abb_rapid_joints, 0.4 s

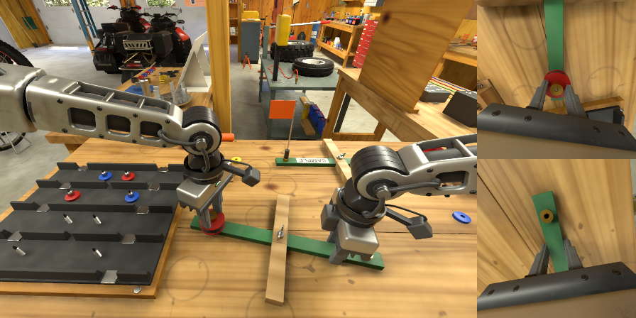R joints 110 47 -126 125 -91 66 -5, 347 -185 15, 0 0 -100, -98 20 0, 30. L joints 105 26 -112 107 -81 72 141, 399 71 48, 0 0 -100, -90 45 0, 34. Torso joints 385. Base. Camera 126 3 412, 79 3 -61, 3 -100 0
T_ROB_R: MoveAbsJ [110.4,47.3,-125.7,125.4,-90.5,65.8,-4.8], vmax, fine, tool0;
T_ROB_R: g_MoveTo 29.7;
T_ROB_L: MoveAbsJ [105.1,25.8,-111.8,107.1,-81.0,71.6,140.8], vmax, fine, tool0;
T_ROB_L: g_MoveTo 33.9;
Set_torso [385.4];
Set_base [0.0,0.0,0.0];

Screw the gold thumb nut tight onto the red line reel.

T_ROB_R: MoveAbsJ [110.6,47.4,-125.7,125.4,-90.4,65.9,-4.8], vmax, fine, tool0;
T_ROB_R: g_MoveTo 25.5;
T_ROB_L: MoveAbsJ [107.1,25.0,-114.0,107.1,-79.5,69.8,164.5], vmax, fine, tool0;
T_ROB_L: g_MoveTo 16.9;
Set_base [0.0,-0.1,0.0];
